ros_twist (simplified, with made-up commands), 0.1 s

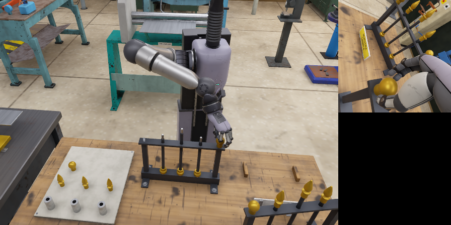R 484 -39 229, 0 0 -100, 88 48 0, 38, tips 12 14 105, 20 64 105, 5 65 105, -9 34 55. Base. Camera 1177 -276 906, -79 6 -61, 7 100 0

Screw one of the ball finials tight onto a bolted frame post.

twist: {linear: {x: 0.000, y: 0.000, z: 0.000}, angular: {x: 0.00, y: 0.00, z: 0.00}}
gripper: {position: 0.038}
thumb: {thumb_x: 0.000, thumb_y: 0.000, thumb_z: 0.000}
index: {index_x: 0.000, index_y: 0.000, index_z: 0.000}
middle: {middle_x: 0.000, middle_y: 0.000, middle_z: 0.000}
ring: {ring_x: 0.000, ring_y: 0.000, ring_z: 0.000}
cmd_vel: {linear: {x: 0.000, y: 0.000}, angular: {z: 0.00}}
